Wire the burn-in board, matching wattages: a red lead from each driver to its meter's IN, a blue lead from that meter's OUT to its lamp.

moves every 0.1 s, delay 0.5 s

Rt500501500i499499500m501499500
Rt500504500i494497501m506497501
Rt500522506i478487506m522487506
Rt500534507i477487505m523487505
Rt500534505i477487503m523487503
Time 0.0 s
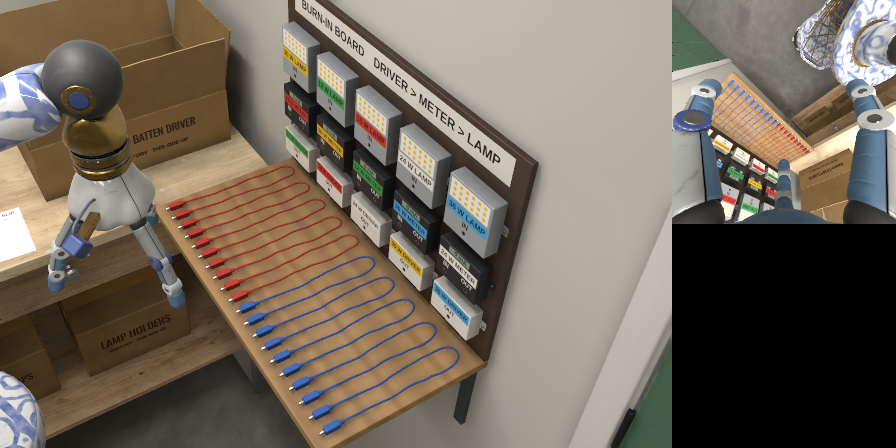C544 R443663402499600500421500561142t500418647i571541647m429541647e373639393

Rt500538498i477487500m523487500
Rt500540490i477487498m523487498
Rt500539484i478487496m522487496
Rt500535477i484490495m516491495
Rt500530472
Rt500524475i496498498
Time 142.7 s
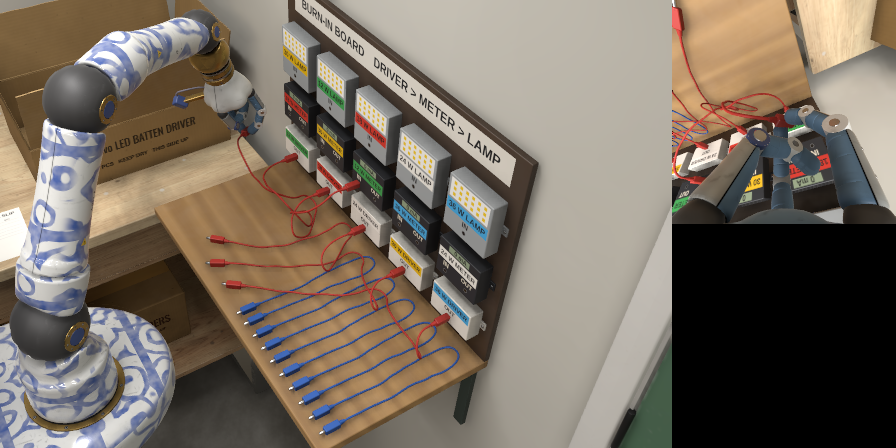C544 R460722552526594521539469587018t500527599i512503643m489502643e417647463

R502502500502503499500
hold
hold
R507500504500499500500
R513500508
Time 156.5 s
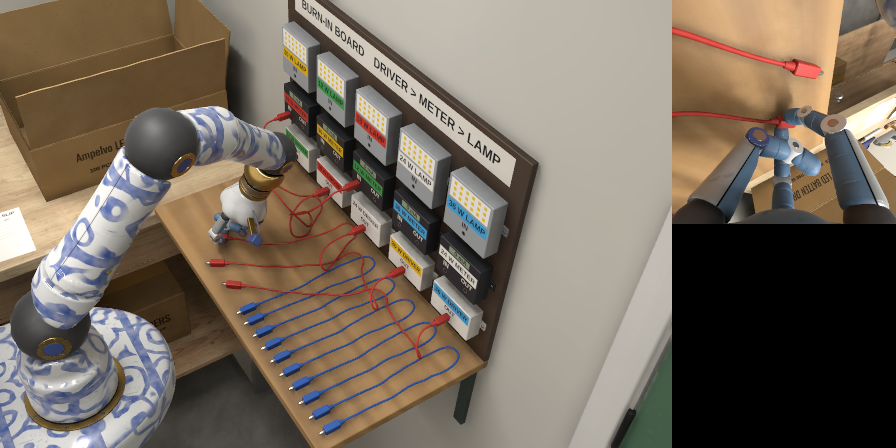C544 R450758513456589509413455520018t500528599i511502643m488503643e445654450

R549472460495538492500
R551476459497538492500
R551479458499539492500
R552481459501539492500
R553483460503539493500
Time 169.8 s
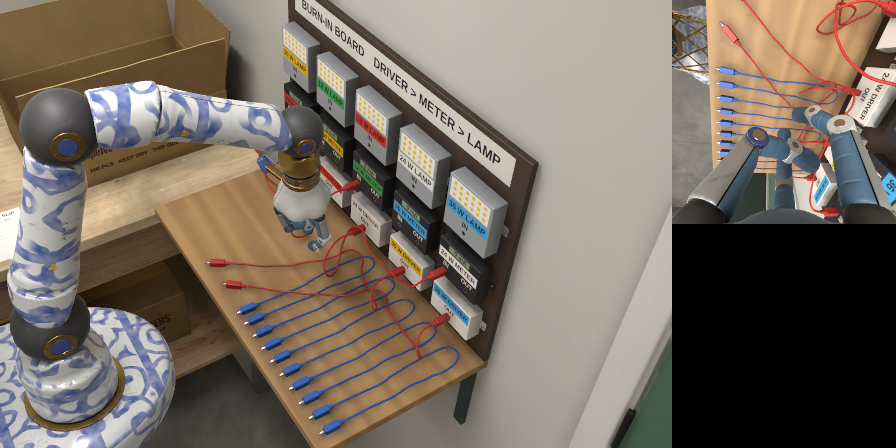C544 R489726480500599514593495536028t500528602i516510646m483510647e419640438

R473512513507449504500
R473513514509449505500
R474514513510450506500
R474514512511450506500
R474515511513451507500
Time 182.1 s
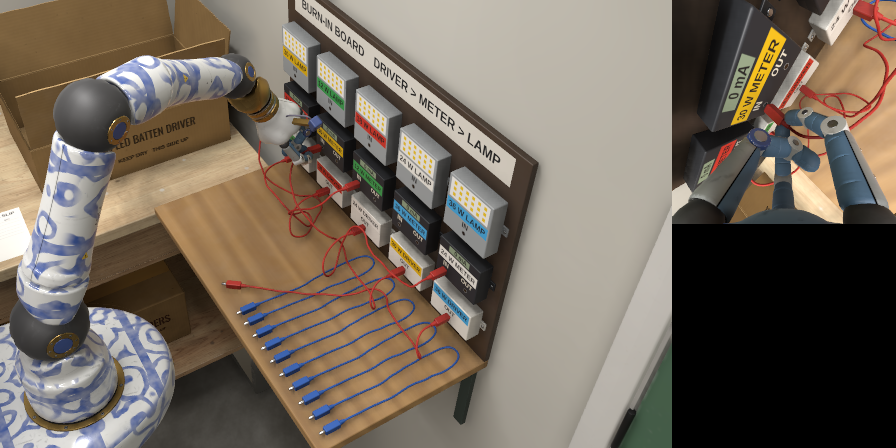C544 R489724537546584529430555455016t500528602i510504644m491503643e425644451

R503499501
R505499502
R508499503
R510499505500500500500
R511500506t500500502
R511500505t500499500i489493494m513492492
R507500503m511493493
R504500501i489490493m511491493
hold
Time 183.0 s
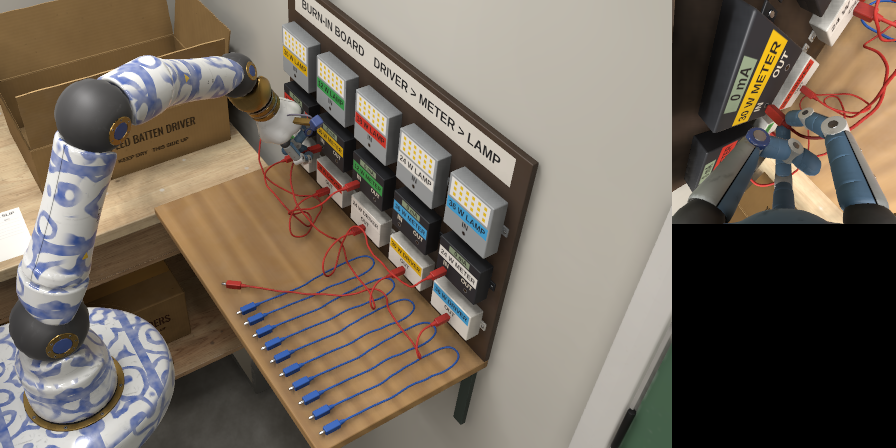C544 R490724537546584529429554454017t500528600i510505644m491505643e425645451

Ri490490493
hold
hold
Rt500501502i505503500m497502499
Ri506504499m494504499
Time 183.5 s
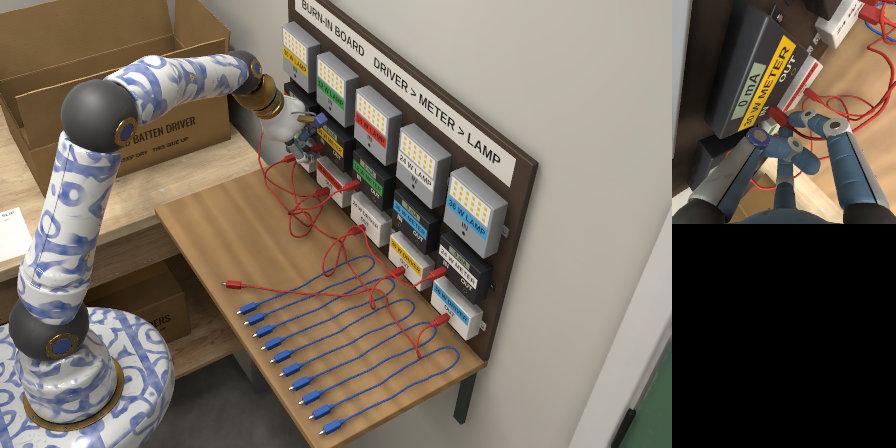C544 R491724538545584529429554454019t500527600i510509645m490508644e427646452

Ri507503499m493503499
Rt500500498i507503499m493502499
Ri503501500m493503499
Ri500499502m498500502
Ri498497502m502498502
Ri498498502m505497501
Rt500500501m503498502
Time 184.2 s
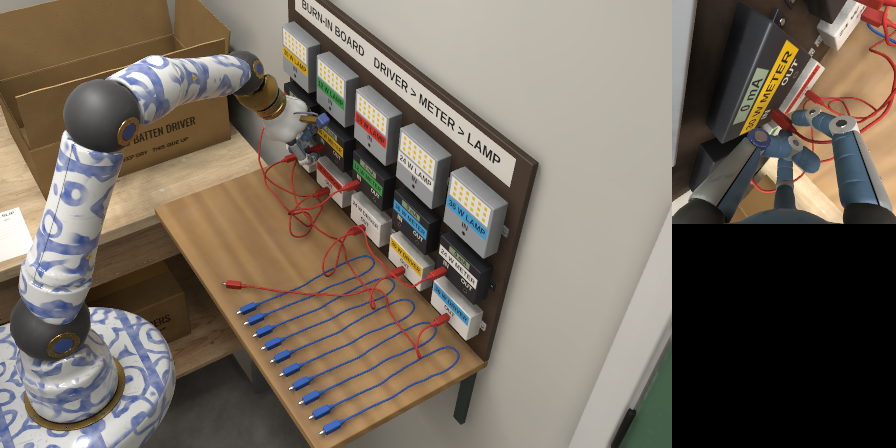C544 R493724539546584529429554454027t500528602i515511644m485510643e427646452

Ri500499501
Rt500500502m500500502
Rt500500502
R499498500
R496492498
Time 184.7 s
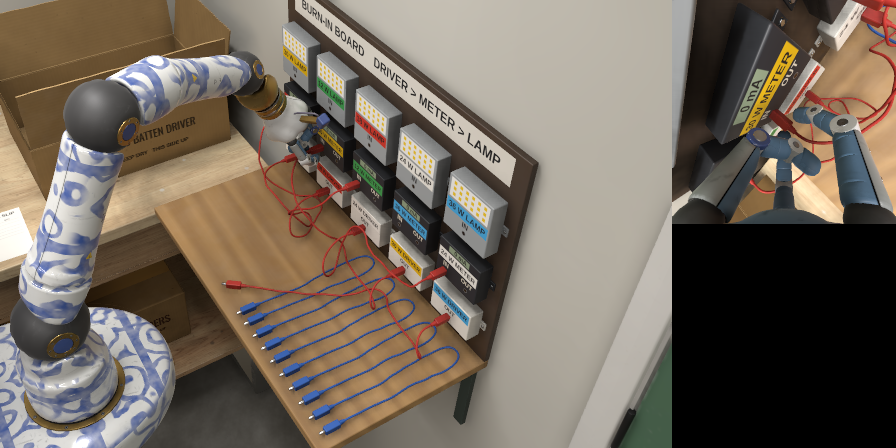C544 R492724539546584529429554455029t500528599i517510645m482510644e427646452

R492485494500500501500
R484481483500502504500
R477483473500504509500
R472495461500507515500
R471509453500510521500
R472519450499513526500
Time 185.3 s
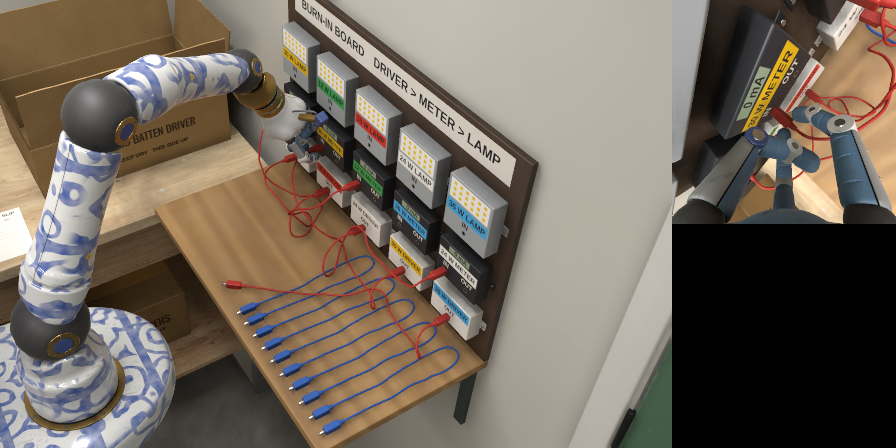C544 R492723538546584529429554454029t500528602i517510646m483510647e426645452

R473525451497514528500
R474529452496515529500
R474532453495515529500
R474535455493515529500
R475537458491515528500
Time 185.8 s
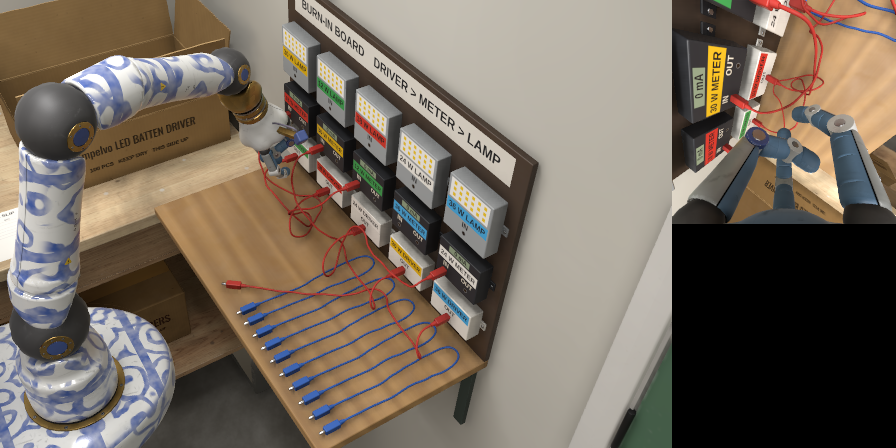C544 R479720520528592525414536464028t500528602i517509646m483510647e417640441

R479536465490514526500
R482533473490513524500
R487527482491511520500
R491519490493508515500
R495510495496504508500
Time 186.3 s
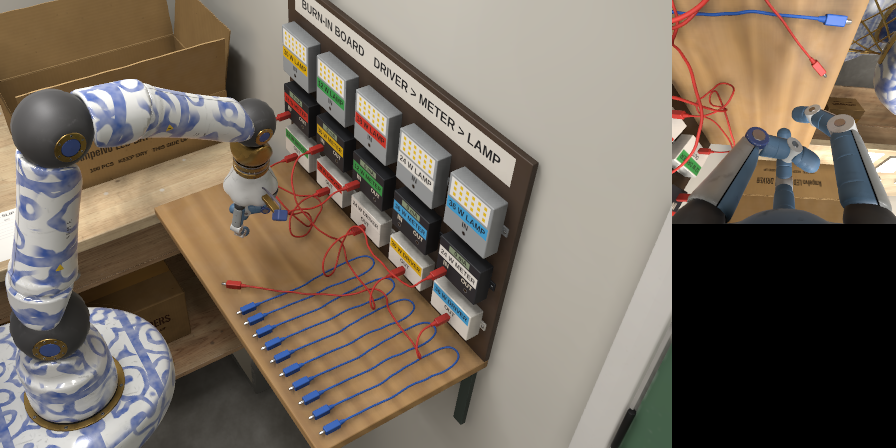C544 R464736496486598515401488489028t500528602i517509646m483510647e417639437

hold
hold
hold
R508510500500499500500e509505506
R514520499500498500500
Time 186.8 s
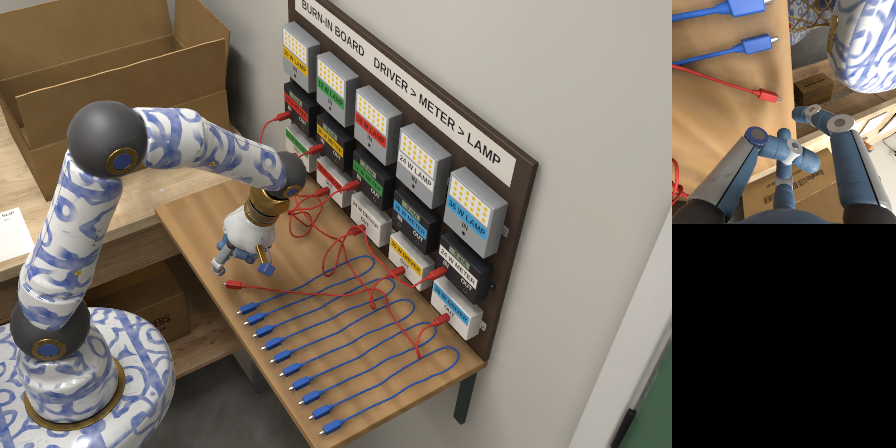C544 R456749485457590507411456511028t500528602i517509646m483510647e432644438

R514523499
R509519498500499499500
R504513499500499499500
R502509500
hold
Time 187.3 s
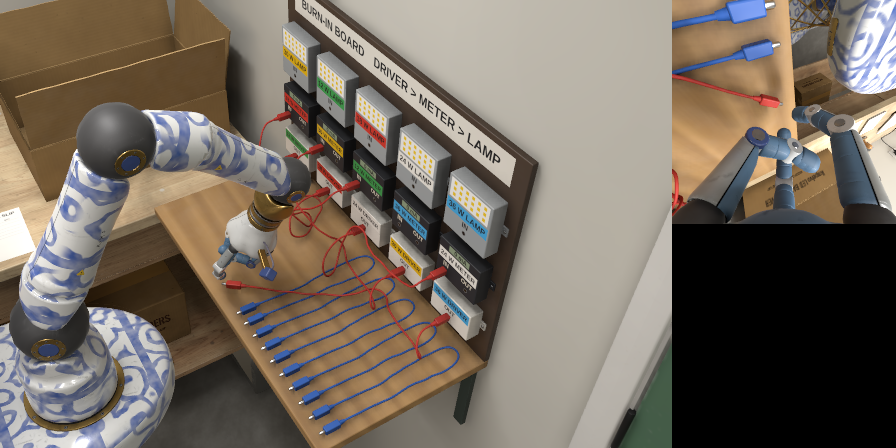C544 R456751484455589506412454512028t500528602i517509646m483510647e435646440

hold
hold
Ri489494495m511494496
Ri487493493m513492493
Ri488493493m513492492
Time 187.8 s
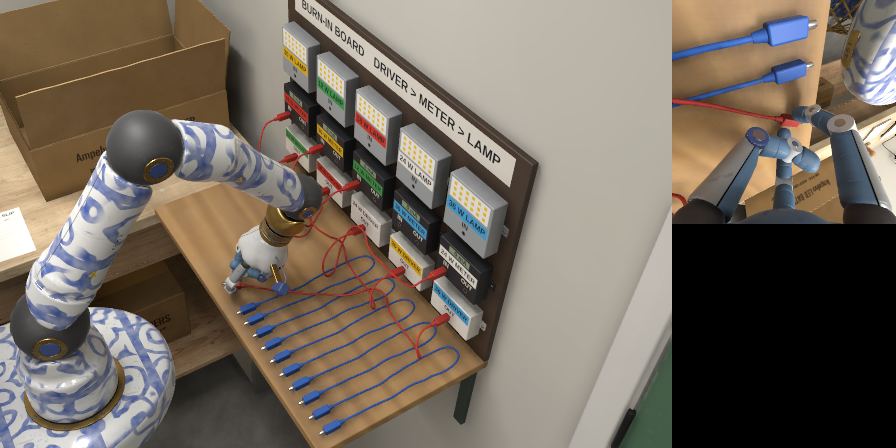C544 R461760484455589505412454510028t500528602i517509646m483510647e442650442

Ri487494492m514494492
Ri486496492m515497492
Rm516500491
Ri486498493m516500492
Rt500500497
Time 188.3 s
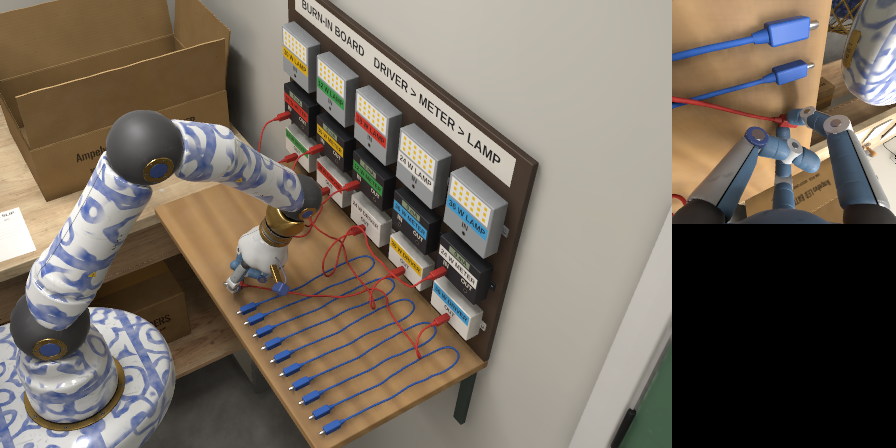C544 R461760484455589505411455510020t500528602i512504644m488504644e442650442

hold
hold
hold
R500493499499502499500
R501485499498504498500
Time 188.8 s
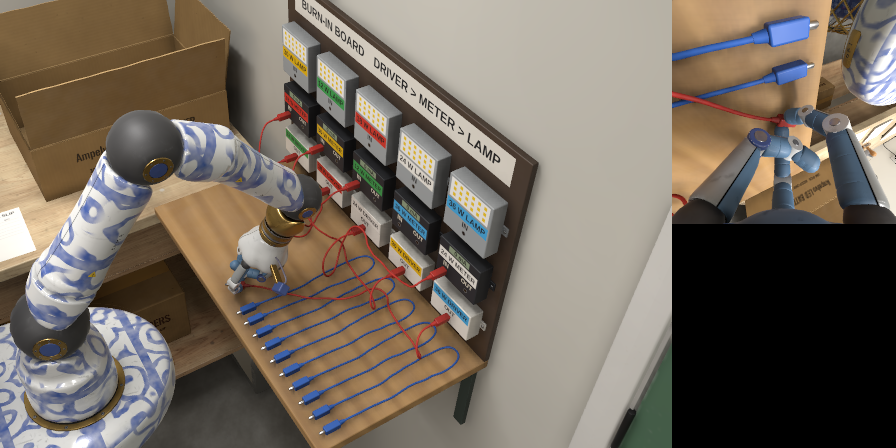C544 R461760484455589505411455510018t500528602i512502643m490503643e442650442

R505473499496511496500
R511464498494520494500
R518461496492531491500
R523462495490539489500
R528464495492543489500
R531467494494544489500
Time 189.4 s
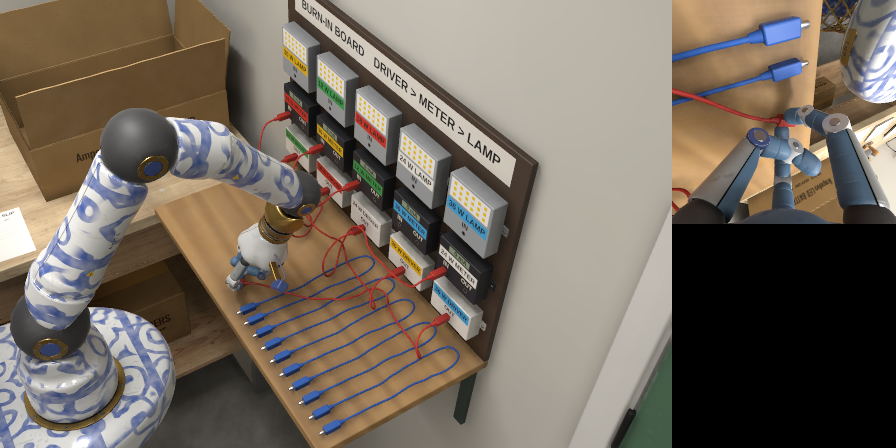C544 R461758484456590505411455512018t500528599i512502643m490503643e440649441

R535471493497545490500
R537474494499545491500
R539477495502545491500
R540480495505546491500
R541483495508545492500
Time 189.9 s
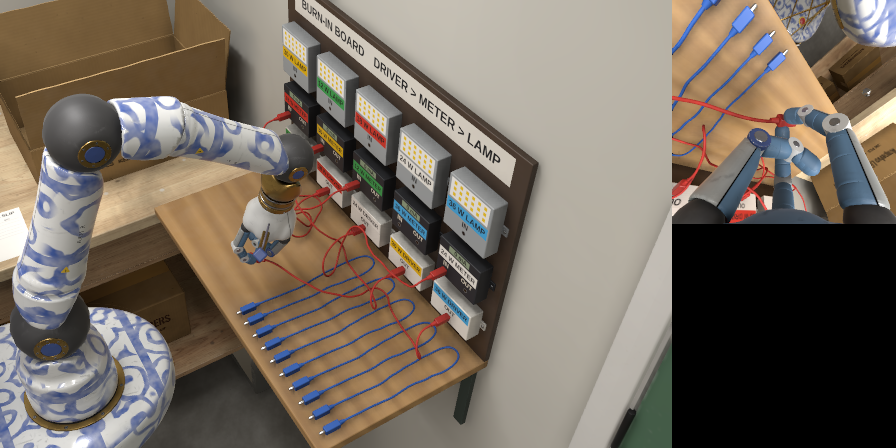C544 R471739482477597511428475565018t500528599i512502643m490503643e424641437

R542486496510545492500
R544490499513544493500
R543495501515543493500
R540501503516538494500
R534505505515532495500
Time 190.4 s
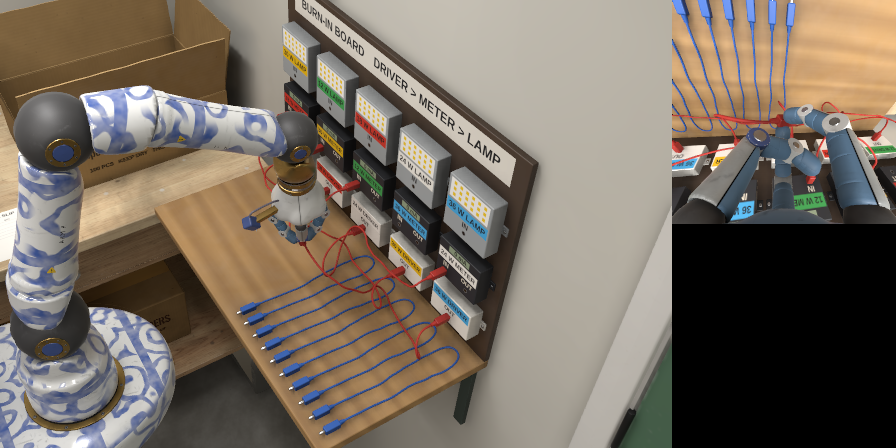C544 R490727480503598518487482598018t500528599i512501643m490504643e418639435

R523507505512523496500
R513507505508515497500
R505505503505507498500
hold
hold
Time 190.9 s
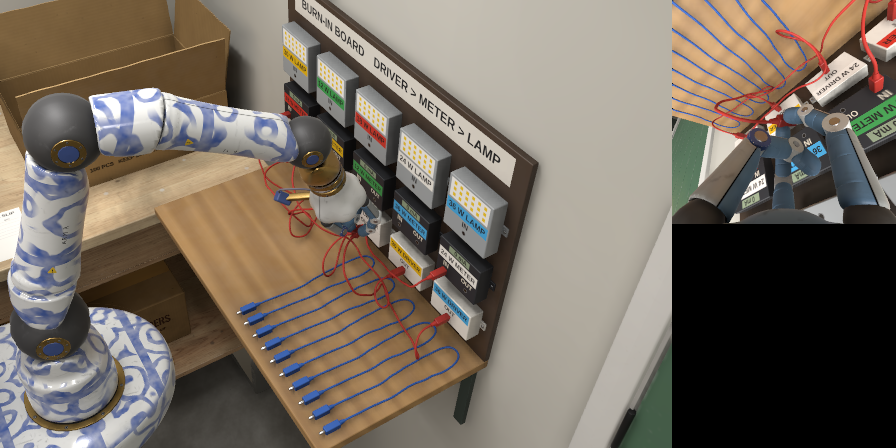C544 R514721480533591525560459569018t500528599i512501643m490504643e421640436

hold
R502500503500506500500
R505500505500512500500
R507500505500512500500
R507500504500507500500
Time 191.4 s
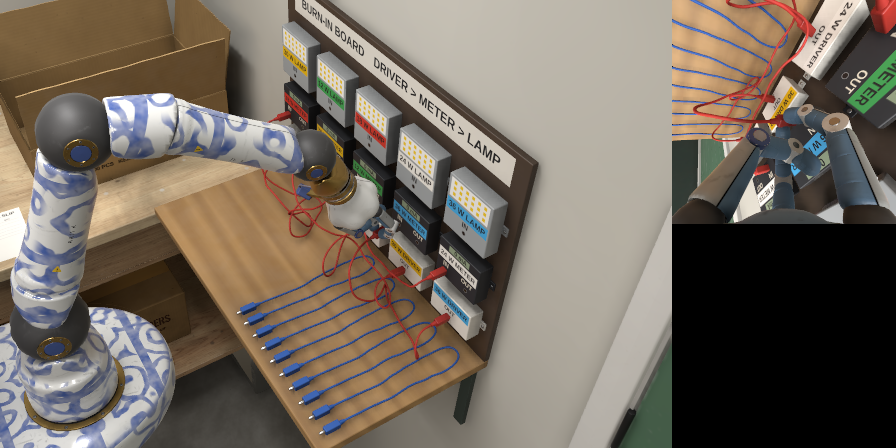C544 R522724482543586528572449546018t500528599i512501643m490504643e424641437

R507500504500503500500
R507501505499501499500
R507501505493500496500
R506500506489500493500
R506501505497500498500
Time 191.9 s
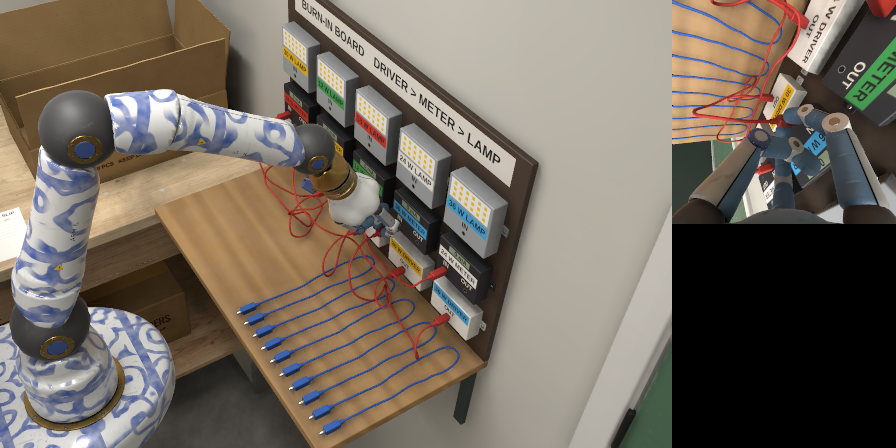C544 R523724483546586522577449537018t500528599i512501643m490504643e424642439

R506501503509500505500
R507501500515500509500
R506500500514499509500
R504501502504499502500
R502501503494500495500
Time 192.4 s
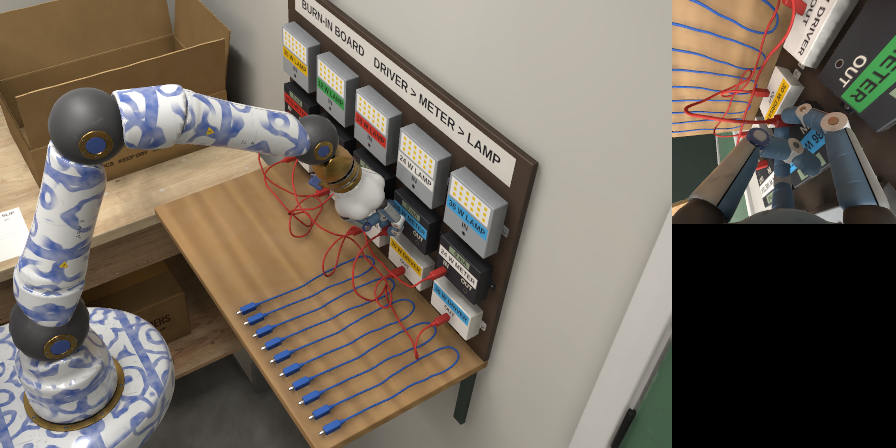C544 R526724485551585514576448539018t500528599i512498641m490502642e426643444

R501501504492500494500
hold
hold
hold
Rt500500502i504504500m497503500
